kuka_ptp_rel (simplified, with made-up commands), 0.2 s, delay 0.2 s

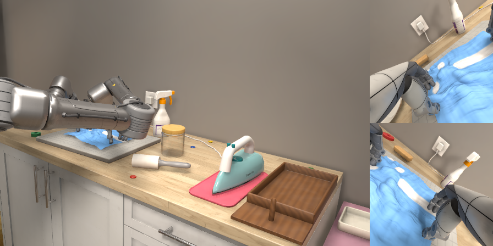R joints 72 29 -57 84 -138 82 -118, 693 15 37, 1 0 -100, 100 3 1, 46, tips 12 12 134, 25 74 135, 6 75 135, -11 73 131. L joints 50 53 -49 110 39 -79 62, 698 241 37, 1 0 -100, -100 -3 -1, 42, tips 13 -17 134, 25 -75 135, 7 -74 135, -11 -73 132. Torso joints 711. Base. Camera -235 -995 471, 79 56 -25, 59 -81 5

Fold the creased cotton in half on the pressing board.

R: PTP_REL {A1 0.13, A2 -0.17, A3 0.08, A4 -0.85, A5 0.25, A6 -0.36, A7 -0.53}
R: GRIP(36.0)
R: SET_index({index_x 0.1, index_y -2.6, index_z 0.1})
R: SET_middle({middle_x 0.0, middle_y -3.0, middle_z 0.0})
R: SET_ring({ring_x 0.0, ring_y -3.2, ring_z 0.0})
L: PTP_REL {A1 0.19, A2 -0.21, A3 -0.05, A4 -0.60, A5 0.05, A6 0.22, A7 -0.27}
L: GRIP(27.1)
L: SET_thumb({thumb_x 0.3, thumb_y -2.4, thumb_z 0.2})
L: SET_index({index_x 0.0, index_y 3.2, index_z 0.1})
L: SET_middle({middle_x 0.0, middle_y 3.1, middle_z 0.0})
L: SET_ring({ring_x 0.0, ring_y 3.9, ring_z 0.0})
